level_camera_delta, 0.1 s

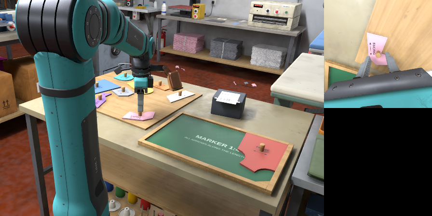R -61 466 1051, 0 100 0, -8 0 100, 42. Camera 1322, 2 41 91, 100 -5 0

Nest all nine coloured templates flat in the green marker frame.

R499519501
